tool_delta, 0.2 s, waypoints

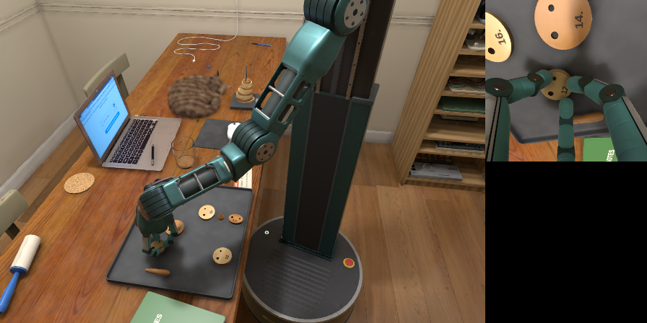R -243 795 556, 0 100 0, 62 0 -78, 25, tips 0 -27 153, 9 5 153, -22 13 153. Base. Camera 827, -1 67 75, 100 2 0

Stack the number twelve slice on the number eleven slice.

R501499470500500498485t500508497i490494495m508495496 B500500500
